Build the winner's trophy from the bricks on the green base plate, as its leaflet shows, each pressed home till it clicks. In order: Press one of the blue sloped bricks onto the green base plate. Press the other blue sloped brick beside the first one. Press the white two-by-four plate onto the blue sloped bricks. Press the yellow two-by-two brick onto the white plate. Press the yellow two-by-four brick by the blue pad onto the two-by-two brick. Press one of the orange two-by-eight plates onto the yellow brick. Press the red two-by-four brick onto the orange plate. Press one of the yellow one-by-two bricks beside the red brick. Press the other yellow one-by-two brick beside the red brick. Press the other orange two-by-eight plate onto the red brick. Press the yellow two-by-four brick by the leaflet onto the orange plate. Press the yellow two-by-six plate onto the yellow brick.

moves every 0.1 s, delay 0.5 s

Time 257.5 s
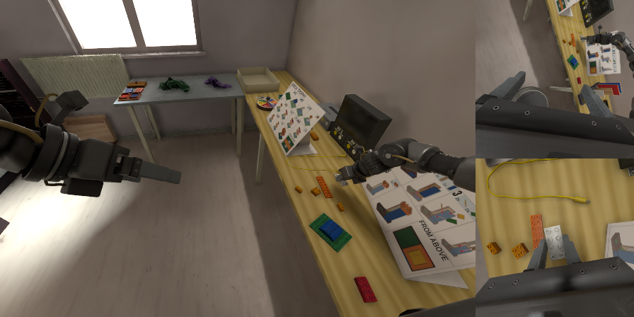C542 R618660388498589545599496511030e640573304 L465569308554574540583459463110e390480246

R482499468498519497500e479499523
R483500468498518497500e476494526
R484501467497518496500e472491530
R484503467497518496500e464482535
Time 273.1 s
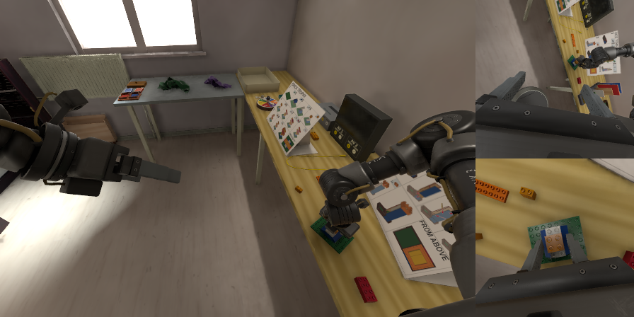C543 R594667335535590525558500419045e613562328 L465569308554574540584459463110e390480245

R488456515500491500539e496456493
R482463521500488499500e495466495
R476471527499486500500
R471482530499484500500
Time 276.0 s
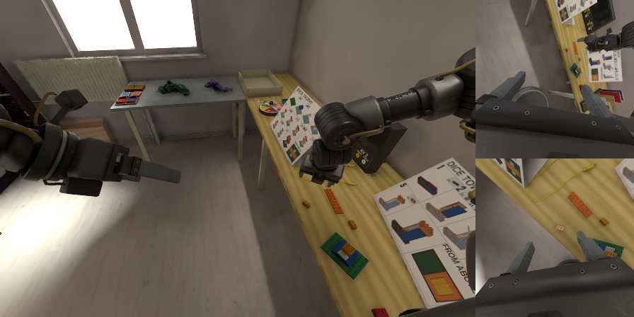C542 R570628359519591538589500455084e607532327 L465569308554574540584459463110e390480246

B562500500
B564500500
B565500499
B567500499
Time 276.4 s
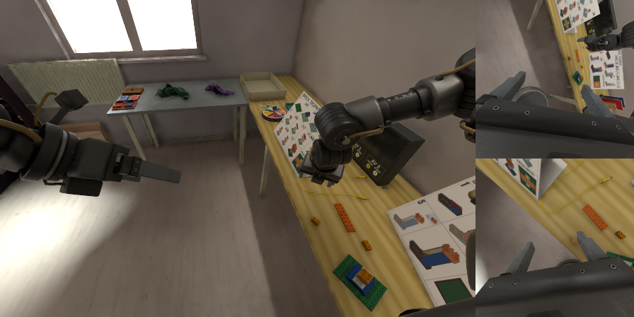C542 R570628359519591538589500455084e607532324 L465569308554574540584459463110e391480243

B569500500
B572500500
B573500500
B574500500
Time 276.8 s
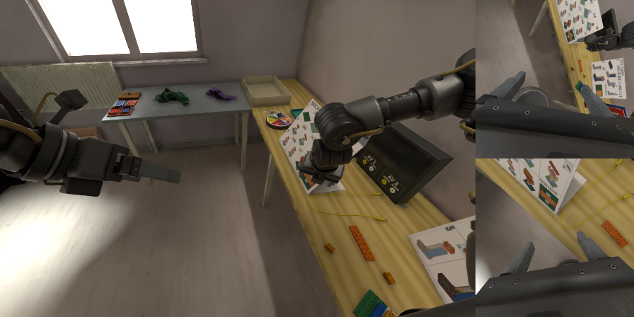C543 R570628358519591538589500455084e608532323 L465569308554574540584459463110e391480242

B575500500
B576500499
B576500499
B576500500
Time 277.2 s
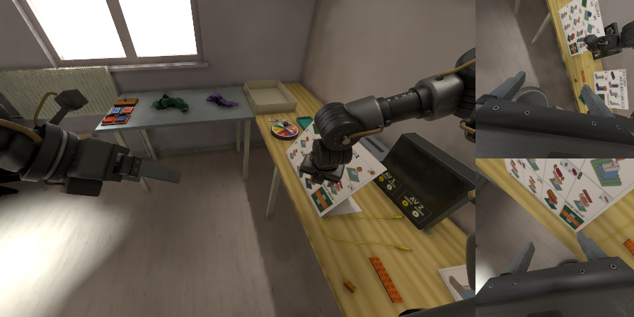C542 R570628359519591538589500455084e608532323 L465569308554574540584459463110e391480242

B576500500
B575500500
B574500500
B573500500
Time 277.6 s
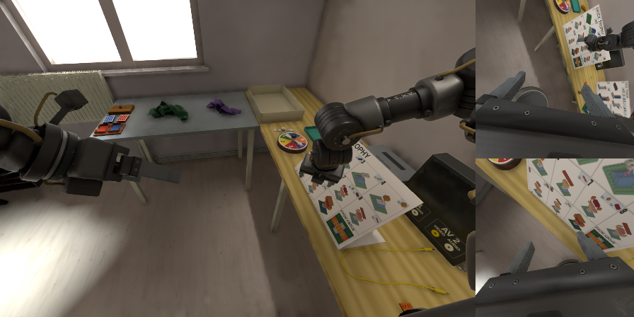C542 R570628359519591538589500455084e608532323 L465569308554574540584459463110e391480242

B571500499
B571500499
B569500500
B567500500
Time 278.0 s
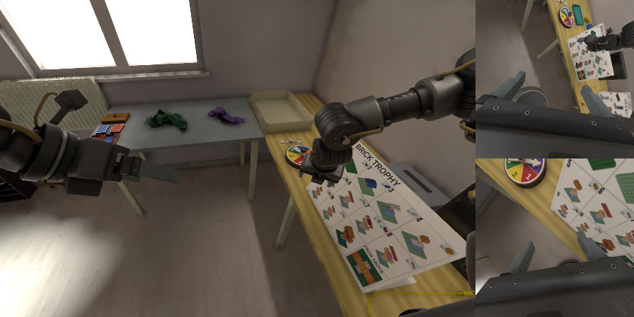C543 R570628358519591538589500455084e608532323 L465569308554574540584459463110e391480241

B564500500
B562500500
B559500500
B556500500
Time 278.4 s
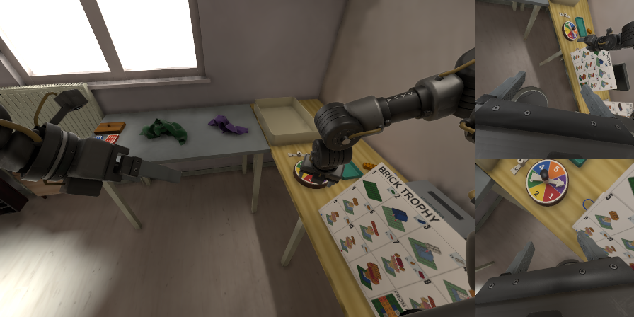C542 R570628359519591538589500455084e608532323 L465569308554574540584459463110e391480242

B554500500
B549500499
B547500499
B543500500
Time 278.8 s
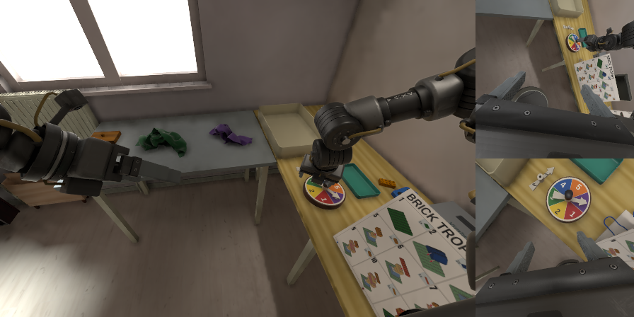C543 R570628358519591538589500455084e608532324 L465569308554574540583459463110e391480242

B538500500
B534500500
B531500500
B526500500
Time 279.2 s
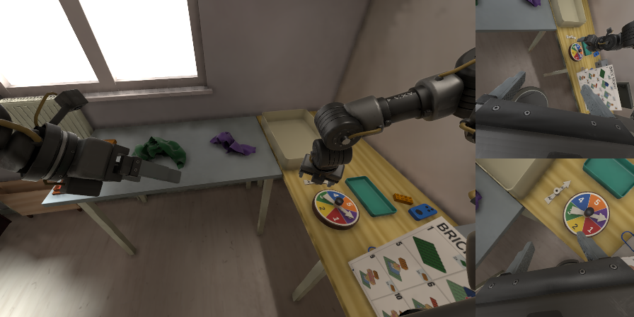C543 R570628358519591537589500455084e607532324 L465569308554574540583459463110e391480243

B522500500
B517500500
B513500500
B509500500
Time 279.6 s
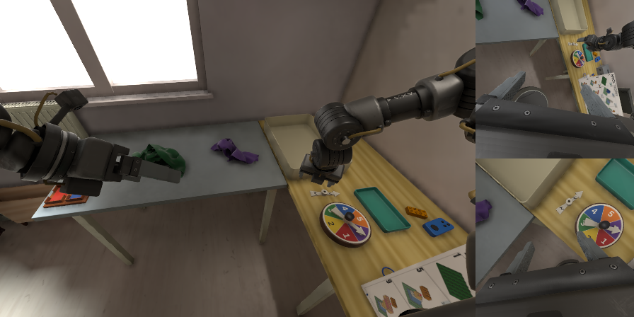C543 R570628358519591538589500455084e607532325 L465569308554574540583459463110e391480244

hold
hold
hold
hold
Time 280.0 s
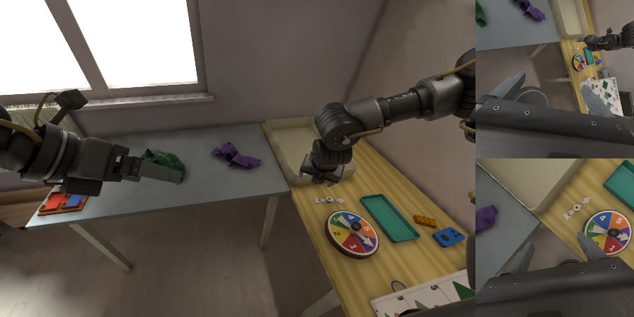C543 R570628358519591537589500455084e607532326 L465569308554574540583459463110e390480244

hold
hold
R510500499
R521500497
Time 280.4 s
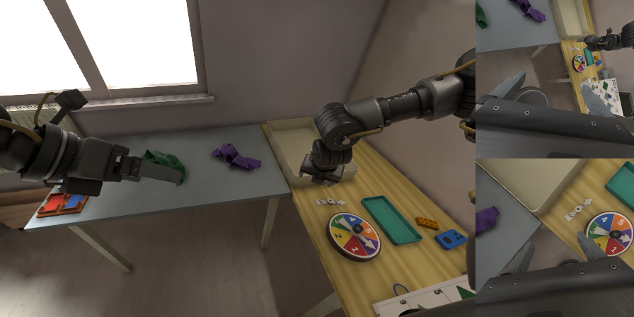C543 R570628358519591538589500455084e607532327 L465569308554574540583459463110e390480245

R534500494500499500500
R543500493
R549500493501499500500
R553500492e551512458
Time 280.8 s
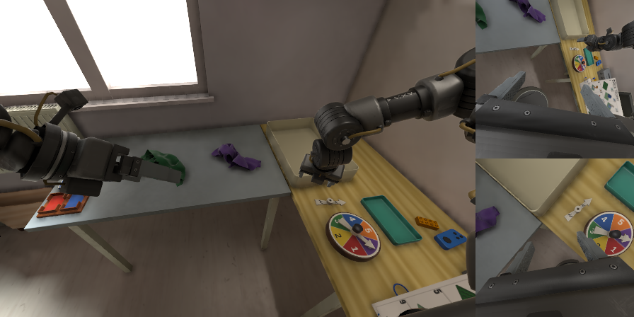C543 R571628358519591538589500455084e607532327 L465569308554574540584459463110e390480245

R554500492501499499500e549515454
R553500492501498499500
R553500492
R555501492500499500500
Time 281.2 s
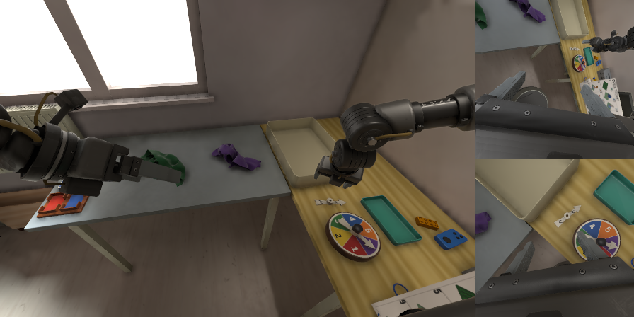C543 R586628356518591538590500456084e621534319 L465569308554574540583459463110e390480246

R554502492500499500500
R553503492500499499500
R554502492501499499500
R554503492501498499500
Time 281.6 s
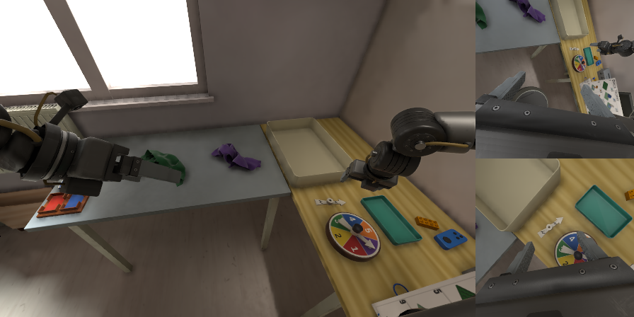C543 R605628353518590539590500457084e641541300 L465569308554574540583459463110e390480246

R554505492e510523462
R554507492e507516468
R553509493501499499500
R552512493
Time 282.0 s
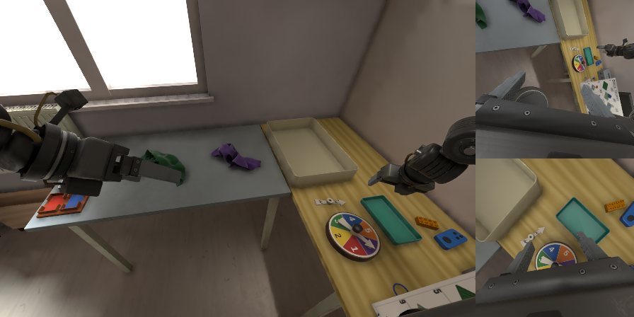C543 R631629350517590539591500459084e654554278 L465569308554574540583459463110e390480246

R551515493501499499500
R550519493
R546526493500499499500
R542532495
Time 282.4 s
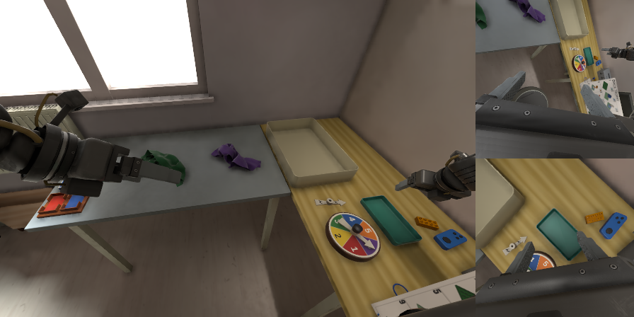C542 R654632346517590540592500461084e659564262 L465569308554574540583459463110e390479246

R534540496501499499500
R526545497
R515543498501499500500e498492523
R507539499e496493528
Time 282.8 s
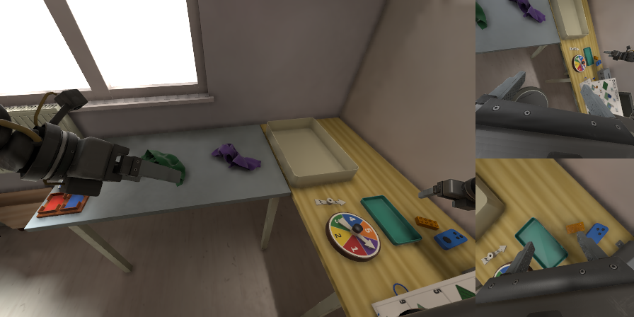C542 R675639343517590541592500462084e660567255 L465569308554574540583459463110e390480246

R500531500
R498521501
R498511500
hold
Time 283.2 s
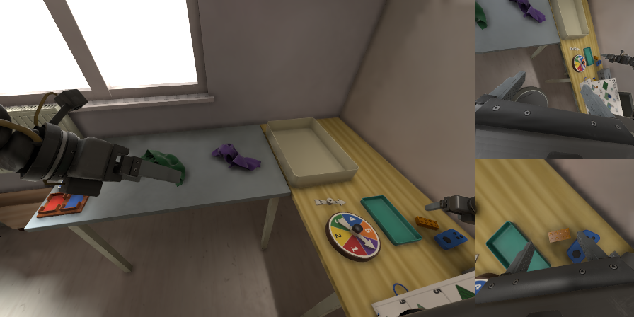C543 R689656341517589542593500463084e659566258 L465569308554574540584459463110e390480246

hold
hold
hold
hold
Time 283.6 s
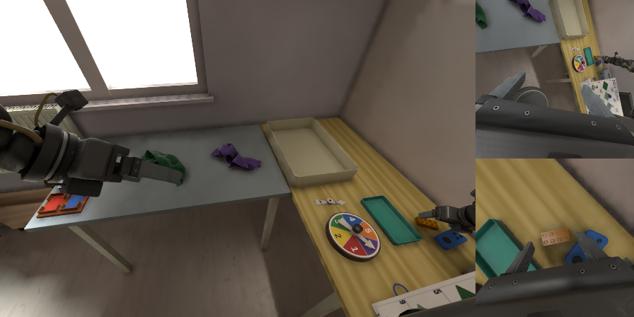C543 R690667341516589542593500464084e658564268 L465569308554574540584459463110e390480246

hold
R501504503
R502509505
R502514505
R501516505 L500500501
R501513504e495509513
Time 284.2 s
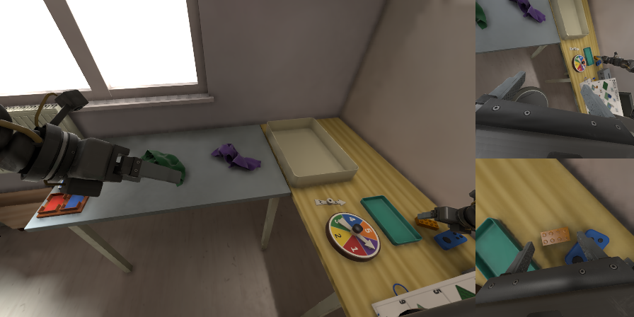C543 R690668341516589542593500464084e657564269 L465569308554574540584459463110e390480246

R500509502e497507507
R501505500500500499500e499506503
R500502501e499502501
Re500502500
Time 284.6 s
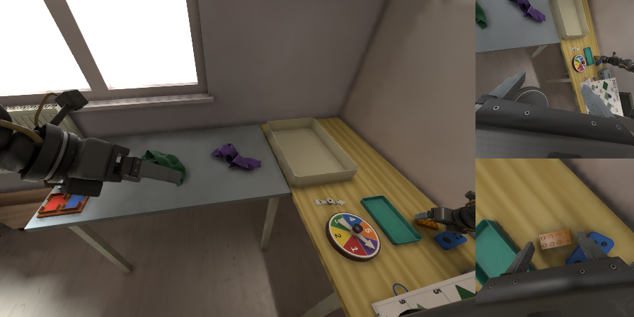C543 R691672343516589542593500464084e656565274 L465569308554574540584459463110e390480246

hold
R500500500
R500500500500500500460
R500500500500500500460
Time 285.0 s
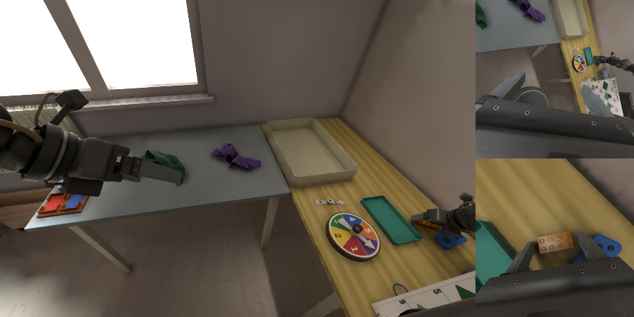C542 R691676344517589542593500464084e654568278 L465569308554574540584459463110e390480246

R500500500500500500460
R500500500500500500460
R500500500500500500490
R500500500500500500490
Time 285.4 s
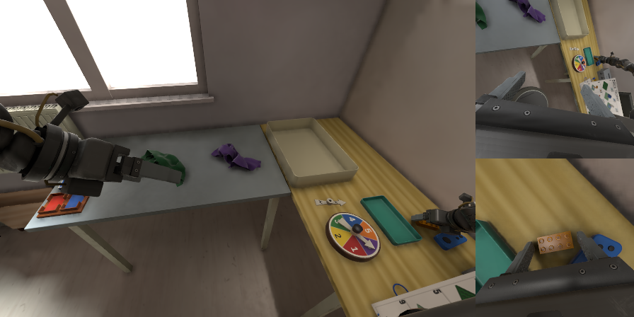C543 R691676344517589542593500464084e654568278 L465569308554574540584459463110e390480246

R500500499500500500490
hold
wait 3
R500489500
R499477500
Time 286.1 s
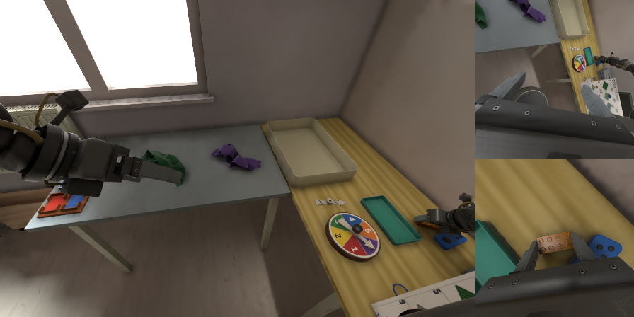C543 R691676344517589542593500464062e654568278 L465569308554574540584459463110e390480246

R497464501
R495456501
R487451502499499501500
R479450503499498501500
R469455504
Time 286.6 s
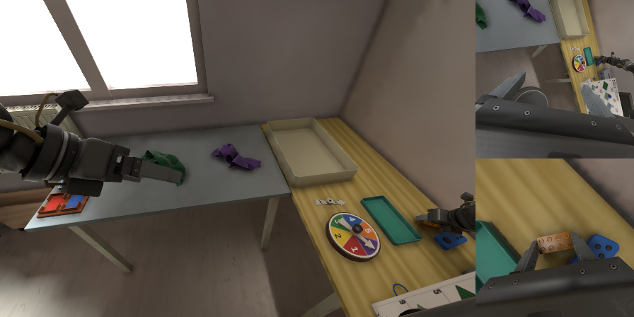C543 R691673344517589542593499464062e655568277 L465569308554574540584459463110e390480246

R461461505499499500500
R453468507499498500500
R449475508
R446481508499498501500
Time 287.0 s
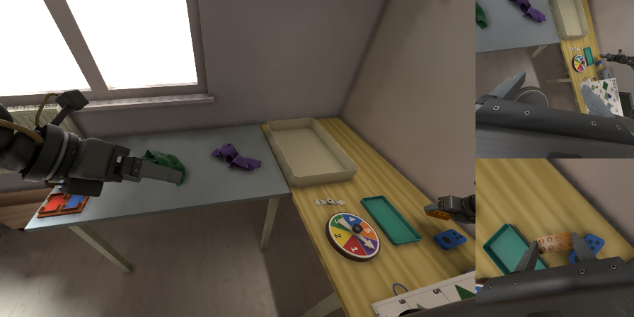C542 R687655345516589542593500464062e658563265 L465569308554574540584459463110e390480246

R444486507
R443490507
R443492507500498500500
R443493508
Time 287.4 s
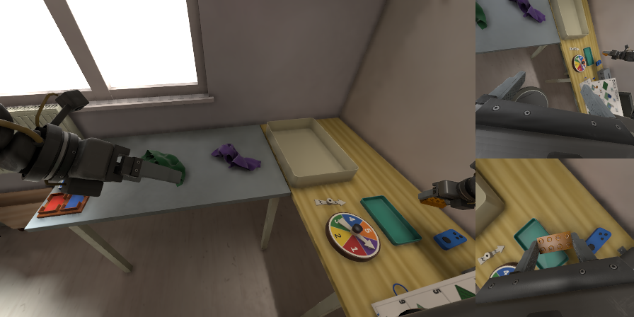C542 R671639347516589542594499467062e660562258 L465569308554574540584459463110e390480246

R443495507499498501500
R442496508
R443498507499498501500
R444498507499498500500
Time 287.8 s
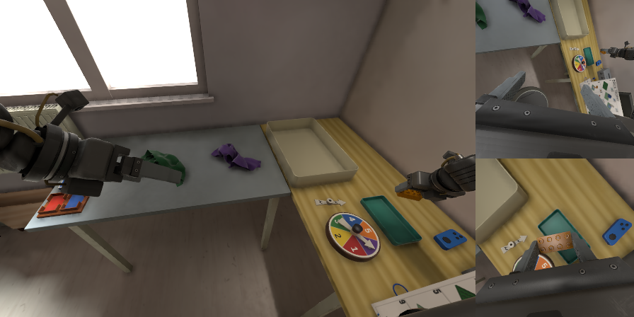C543 R647634349514590542595500468062e659560263 L465569308554574540584459463110e390480246

R443498507499498500500e475492550
R442499507e470485552 Le499501500
R443500507499499501500e464477551
R442500507499498500500e458472551
